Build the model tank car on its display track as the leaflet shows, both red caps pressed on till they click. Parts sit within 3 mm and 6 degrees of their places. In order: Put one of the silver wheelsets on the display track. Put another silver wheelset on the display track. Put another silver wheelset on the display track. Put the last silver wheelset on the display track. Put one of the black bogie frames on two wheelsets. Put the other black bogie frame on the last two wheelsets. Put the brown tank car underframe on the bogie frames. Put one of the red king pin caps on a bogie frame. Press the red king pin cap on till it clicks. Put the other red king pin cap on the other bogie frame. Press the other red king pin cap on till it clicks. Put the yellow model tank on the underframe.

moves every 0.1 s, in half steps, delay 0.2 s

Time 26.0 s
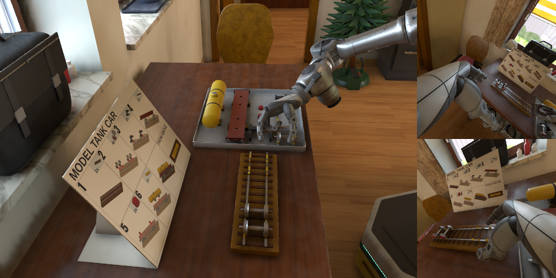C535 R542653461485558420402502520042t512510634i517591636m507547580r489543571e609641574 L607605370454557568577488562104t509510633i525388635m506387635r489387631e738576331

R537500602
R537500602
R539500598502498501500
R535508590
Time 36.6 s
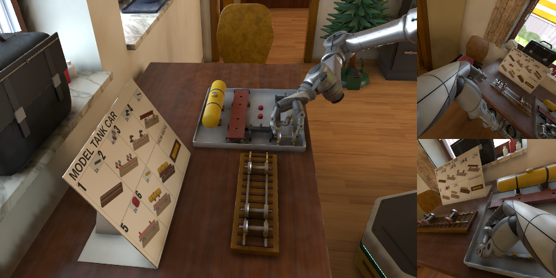C535 R555667486486559420402503519034t513514634i516583635m507547579r489544571e629644599 L607605370454557568577488563104t509510633i525388635m506387635r489387631e738576331

R501494503t501518498m500500497r500500497
R501484503t501518498m500500497r500500497
R500460500t501518498m500500497r500501497e484472503
R497444495t501518498m500500497r500501497e477462501
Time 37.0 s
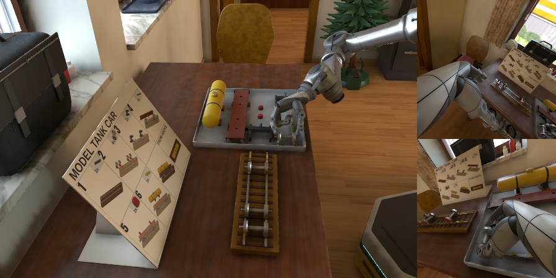C535 R555667486486559420402503519033t513515634i517582635m507547575r489544566e629644599 L607605370454557568577488563104t509510633i525388635m506387635r489387631e738576331

R488448486t501518497m500500497r500501497e468468488
R475460473502500501500t501518497m500500497r500501497e462480475
R459476456t501518497m500501497e452492454
R445490441t501518498r500501499e447500435
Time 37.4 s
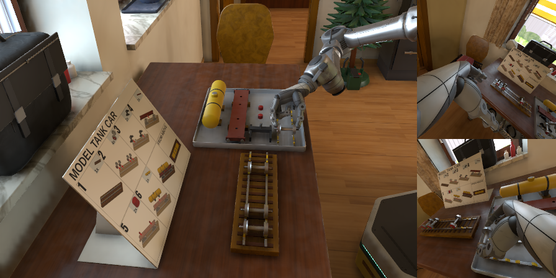C535 R553658484486559420402503519033t513515634i517582635m507548571r489545562e625638599 L607605370454557568577488563104t509510633i525388635m506387635r489387631e738576331

R437496432t501517498r500501499e444502424
R436496430502500501500t501517498
R439498433t501518498
R445498441t501518498
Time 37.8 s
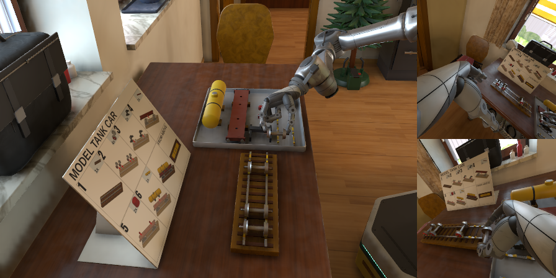C535 R540655471487559421402503518034t513515634i517582635m507549568r489546560e611637582 L607605370454557568577488563104t509510633i525388635m506387635r489387631e738576331

R461502456t501518498
R477506474t501518497
R489514488t501518497
R497516497t501518497
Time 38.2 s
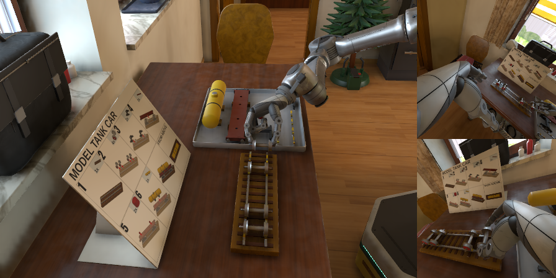C535 R531655460487560421402503518034t513515634i517582635m507549568r489546560e606637572 L607605370454557568577488563104t509510633i525388635m506387635r489387631e738576331

R499512502t501518498
Rt501518498
Rt501518498
Rt501518497
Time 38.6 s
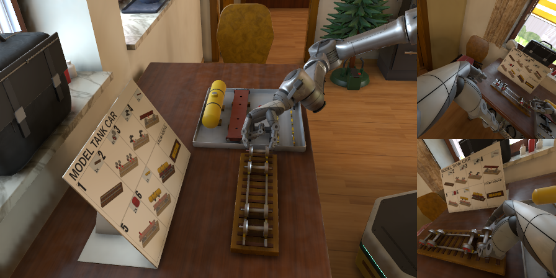C535 R529659458487560421402502519034t513515634i517582635m507549568r489546560e606640569 L607605370454557568577488563104t509510633i525388635m506387635r489387631e738576331

Rt501518497
R501500503501500498500t501518497
R501504504t501518498
R501510504501500498500t501518498
R501514503t501518498e501502498
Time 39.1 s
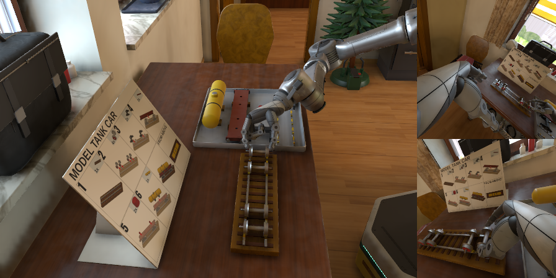C535 R529659458487560421402503519034t513515634i517582635m507549568r489546560e606640569 L607605370454557568577488563104t509510633i525388635m506387635r489387631e738576331

R502512501t501518497e501502498
R501508503t501518497
R501504503t501518497
Rt501518498
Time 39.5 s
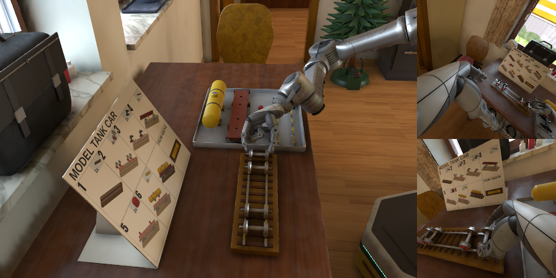C535 R529662458487561422402504519034t513515634i517582635m507549568r489546560e606640569 L607605370454557568577488563104t509510633i525388635m506387635r489387631e738576331

Rt501518498
Rt501518498
Rt501513498i501487498
Rt500505500i500496500
R501498503498500499500t500499500i500501500
hold
R501496503t500499500
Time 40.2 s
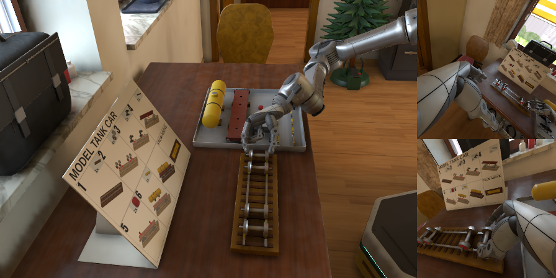C535 R529662458487561421402504519035t513514634i517583635m507549568r489546560e606641569 L607605370454557568577488563104t509510633i525388635m506387635r489387631e738576331

R501488503i500501500
R501478503t500498500i500502500
R502474507502500501500t499495500i500507500m500499502r500499502
R505478516t499493500i500510500m500499506r500499506
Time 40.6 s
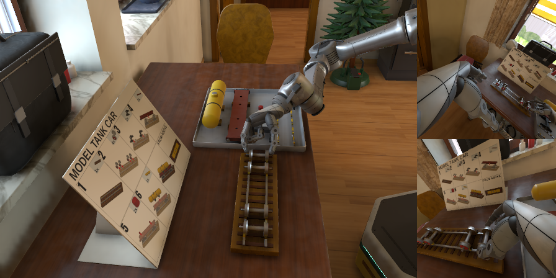C535 R529662458488560421402504519037t512513634i517584635m507549568r489546560e606640569 L607605370454557568577488563104t509510633i525388635m506387635r489387631e738576331

R509484538502500501500t499493500i500510500m500500506r500499507
R512492562502500501500t500496500m500500507r500499506e514480550
R515498586504500499500t500499500m500500506r500499505e524474570
R519500600506500500500m500499505r500499504e533468582
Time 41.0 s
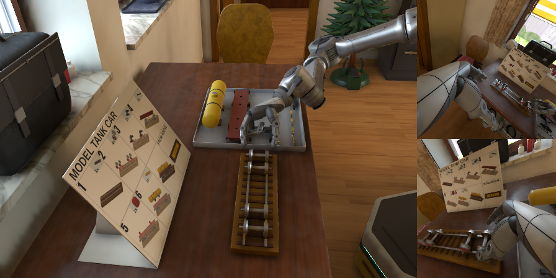C535 R530657464487561422402503519050t511505634i517595635m507548574r489545566e607636576 L607605370454557568577488562104t509510633i525388635m506387635r489387631e738576331

R522496605506500500500
R522498603507500498500
R518504591
R515508574504498499500
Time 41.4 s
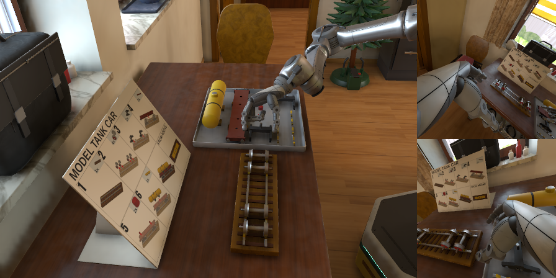C535 R533657482486564425402503520050t511505634i517596635m507547580r489544571e613631589 L607605370454557568577488562104t509510633i525388635m506387635r489387631e738576331

R510516549
R505520525
R501514509
hold
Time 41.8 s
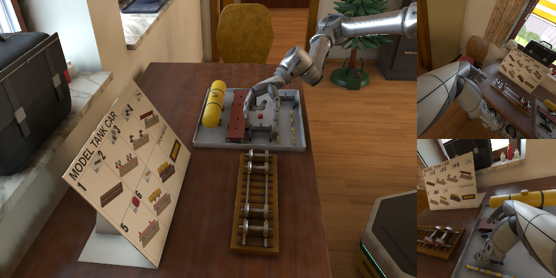C535 R536660498487567427402503519050t511505634i517596635m507547580r489544571e622627601 L607605370454557568577488563104t509510633i525388635m506387635r489387631e738576331

hold
R502508501
R503516499
R501524496e499514491
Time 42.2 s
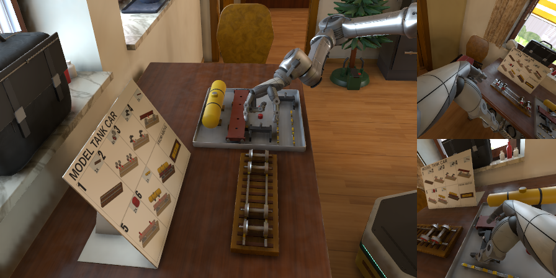C535 R536661499487567427402503519050t511505634i517596635m507547580r489544571e622628601 L607605370454557568577488563104t509510633i525388635m506387635r489387631e738576331

R499526496i499498500e499516491
R499524496t501504500i500494500e499516491
R501518496t501507500i500491500e499516491
R503510499t502510500i500490500
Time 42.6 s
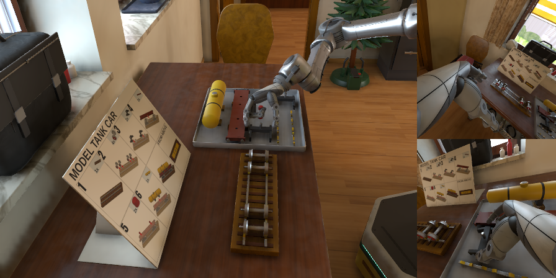C535 R536667498488567427402503519049t511505634i516595635m507547580r489544571e622630600 L607605370454557568577488563104t509510633i525388635m506387635r489387631e738576331

R502506501t500503500i500496500
Rt500510500i501487500m500500497r500500498
Rt500519499i501479498r500500497
Rt501521499i501477498m500500496r500500497
Rt501523498i501477497m500500497r500500497
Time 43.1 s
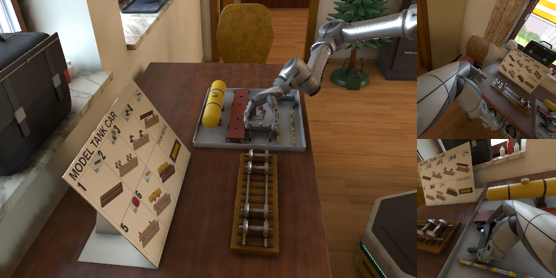C535 R536669497487567427402502519045t512508634i517591635m507547578r489544570e622632599 L607605370454557568577488563104t509510633i525388635m506387635r489387631e738576331

R502502501t501523498m500500497r500500497
R502500501t501523498m500500497r500500497
R502494501t501522498m500500497r500501497
R502478501t501523498m500500497r500501497
R503458499t501523498m500500497r500501497
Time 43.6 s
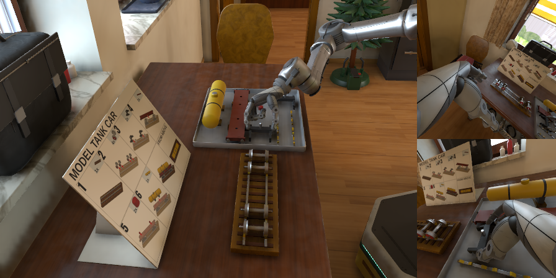C535 R536668497487567427402503519044t512508634i517590635m507547573r489544565e622632599 L607605370454557568577488563104t509510633i525388635m506387635r489387631e738576331

R500440492t501523498m500500497r500501497
R498434480t501523498m500501498
R493438456t501523498m500501498r500501499e463470472
R490448432t501523498m500502499e452482452
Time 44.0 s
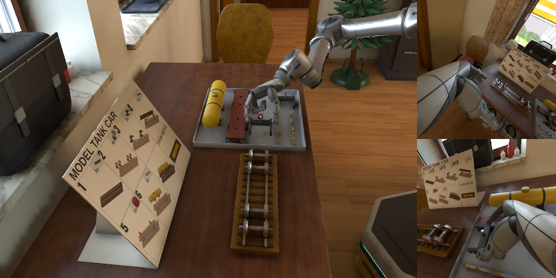C535 R535659496487567427402503519044t512508634i516590635m507547569r489546561e621628600 L607605370454557568577488563104t509510633i525388635m506387635r489387631e738576331

R487464412t501523498e446502431
R487482402t501523498e446514418
R485492399t501523498e450518411
R485494399t501523498e455518409
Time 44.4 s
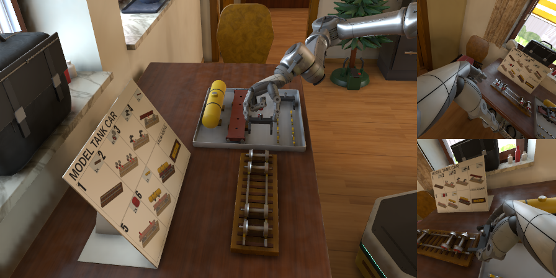C535 R533650480488567427402503519045t512508634i516590635m507549568r489546560e612625591 L607605370454557568577488563104t509510633i525388635m506387635r489387631e738576331

R485496399t501523498e461520404
R485498399t501523498e464514401
R485498399t501523498e468508400
R485498399t501523498e475506400
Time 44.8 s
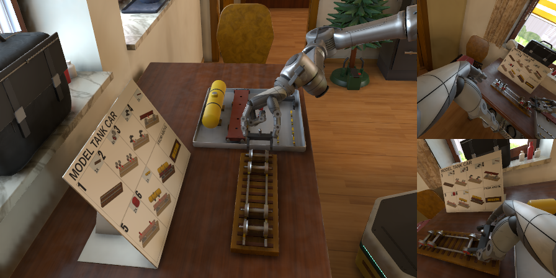C535 R529650455488567427402503519045t512508634i516590635m507549568r489546560e600628566 L607605370454557568577488563104t509510633i525388635m506387635r489387631e738576331

R485498399t501523498e480504397
R485496401t501523498e485500395
R485498401t501523498e490498392
R485498401t501523498e495494389
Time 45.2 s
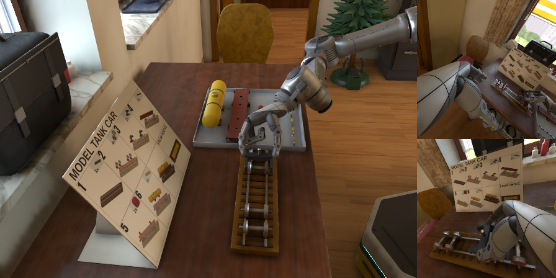C535 R525650433488567427402503519045t512508634i516590635m507549568r489546560e595629545 L607605370454557568577488563104t509510633i525388635m506387635r489387631e738576331

R483498400t500523498e500488387
R485496401t500523498e508486387
R487498408t500523498e514484389
R488498419t500523498e519484397
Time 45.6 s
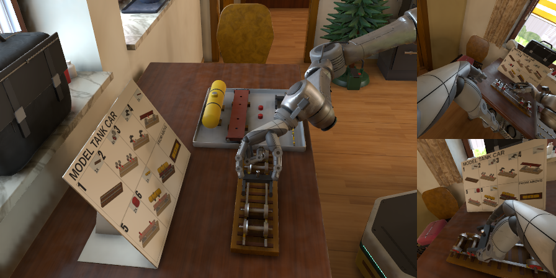C535 R522650413488567427402503519045t512508634i516590635m507549568r489546560e594627527 L607605370454557568577488563104t509510633i525388635m506387635r489387631e738576331

R491500443t500523498e519488420
R494506467t500523498
R497512489t500523498
R501516498t500523498
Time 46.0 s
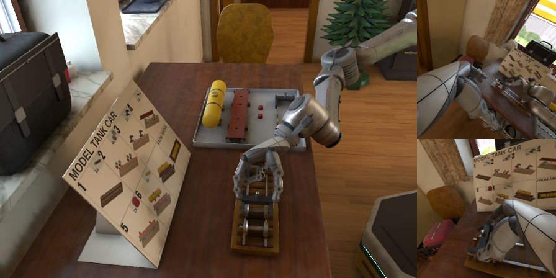C535 R519651397488567427402503519045t512508634i516590635m507549568r489546560e598623505 L607605370454557568577488563104t509510633i525388635m506387635r489387631e738576331

R501512503t500523498
Rt500523498
Rt500523498
Rt500523498
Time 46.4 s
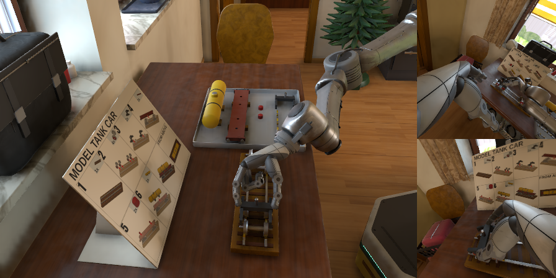C535 R519653396488567427402503519045t512508634i516590635m507549568r489546560e599624503 L607605370454557568577488563104t509510633i525388635m506387635r489387631e738576331

Rt500523498
R501500503499500502500t500523498
R501502503t500523498
R503506503t500523498
R503506503498500499500t500523498
R501508503t500523498
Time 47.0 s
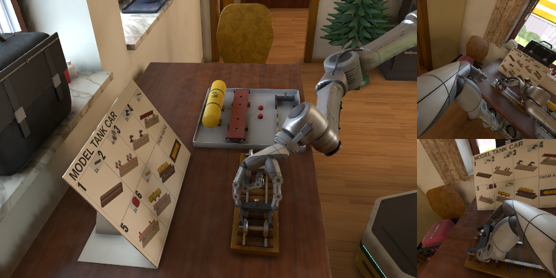C535 R519654396487567427402502519045t512508634i516590635m507549568r489546560e599625503 L607605370454557568577488563104t509510633i525388635m506387635r489387631e738576331

R501508503t500523498
R503506503t500523498
R503506503t500523498
R501506503t500523498
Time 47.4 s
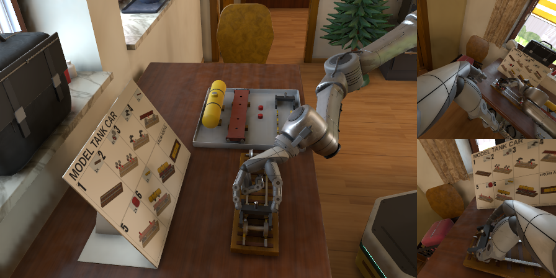C535 R519656396487566426402502519045t512508634i516590635m507549568r489546560e600626503 L607605370454557568577488563104t509510633i525388635m506387635r489387631e738576331

R501508503t499523498
R501508503t499523498
R503508503t499523498
R503506503t499523498
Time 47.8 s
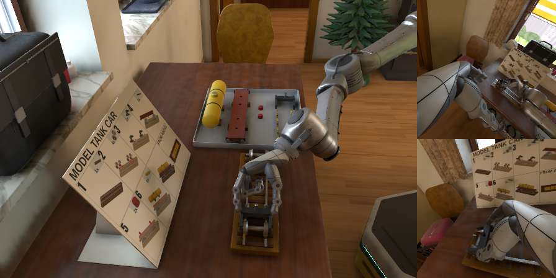C535 R519658396487566426402502519045t512508634i516590635m507549568r489546560e600628503 L607605370454557568577488563104t509510633i525388635m506387635r489387631e738576331

R501506503t499523498
R501504503t499523498
Rt499523498
Rt499523498
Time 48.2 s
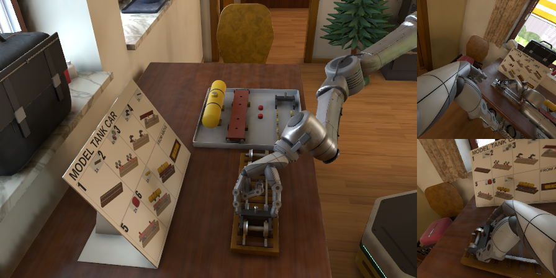C535 R519660396487566426402502519045t512508634i516590635m507549568r489546560e601629502 L607605370454557568577488563104t509510633i525388635m506387635r489387631e738576331

Rt499523498
Rt499517499i501483499
Rt500506500i501494500
Rt500499500i500501500
hold
R501496503t500499500
R501488503i500501500
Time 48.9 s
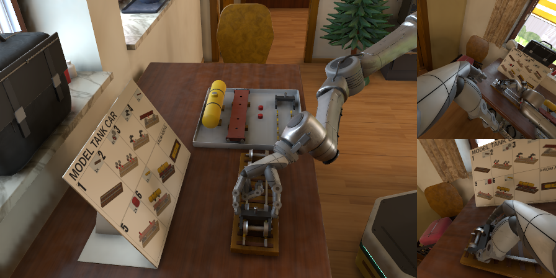C535 R519661396487566426402502519048t511507634i517592635m507549568r489546560e601629503 L607605370454557568577488563104t509510633i525388635m506387635r489387631e738576331

R503476503t500498500i500502500
R504462508t500498500i500502500e489478507
R505458516i500503500m500499503r500499503
R511470539m500498507r500498506
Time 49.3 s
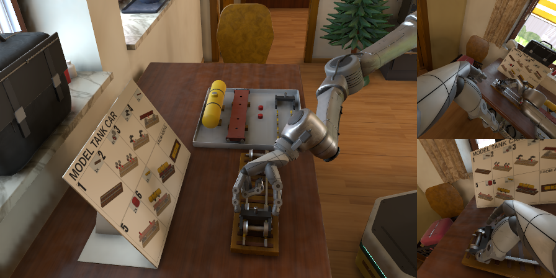C535 R519658396487566426402502519050t511505634i516594635m507549568r489546560e601628503 L607605370454557568577488563104t509510633i525388635m506387635r489387631e738576331

R521486561t500501500i500502500m500498508r500497507
R526496584m500499508r500499506
R530498599r500500505e489520610
R532500606m500500503r500500503e493514615
